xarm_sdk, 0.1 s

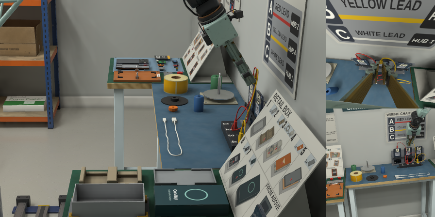R 857 511 226, 54 5 -84, -3 -100 -8, 11. Camera 446 -1164 738, 7 93 -35, 100 -7 2
arm.set_servo_cartesian([856.6, 510.8, 226.0, -174.7, -32.7, -4.6])
arm.set_gripper_position(53)

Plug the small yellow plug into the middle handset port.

arm.set_servo_cartesian([874.2, 508.5, 223.0, -179.0, -34.5, -1.2])
arm.set_gripper_position(0)
